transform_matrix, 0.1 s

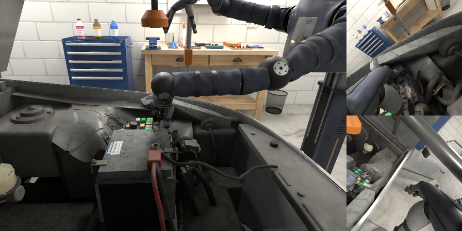R 599 -49 1134, 0 0 -100, 100 0 0, 96, tips 15 -12 123, 21 106 124, 4 106 125, -13 107 122, -28 104 102. L 662 174 820, 2 -9 -100, -3 100 -9, 16, tips 17 -26 124, 16 -68 125, 6 -45 63, -10 -44 56, -22 -42 51. Camera 674 879 1173, -5 -91 -41, -100 5 1
right matrix: 0.001 1.000 0.000 0.599 1.000 -0.001 0.000 -0.049 0.000 0.000 -1.000 1.134; gripper: 0.096; thumb: 0.015 -0.012 0.123; index: 0.021 0.106 0.124; middle: 0.004 0.106 0.125; ring: -0.013 0.107 0.122; little: -0.028 0.104 0.102
left matrix: -0.999 -0.029 0.022 0.662 -0.030 0.995 -0.091 0.174 -0.019 -0.091 -0.996 0.820; gripper: 0.016; thumb: 0.017 -0.026 0.124; index: 0.016 -0.068 0.125; middle: 0.006 -0.045 0.063; ring: -0.010 -0.044 0.056; little: -0.022 -0.042 0.051

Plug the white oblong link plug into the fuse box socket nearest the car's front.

right matrix: 0.001 1.000 -0.001 0.600 1.000 -0.001 0.000 -0.049 0.000 -0.001 -1.000 1.134
left matrix: -0.999 -0.028 0.031 0.664 -0.030 0.996 -0.087 0.175 -0.029 -0.087 -0.996 0.817; gripper: 0.001; thumb: 0.016 -0.041 0.120; index: 0.017 -0.053 0.121; middle: 0.007 -0.045 0.063; ring: -0.010 -0.043 0.056; little: -0.021 -0.042 0.051
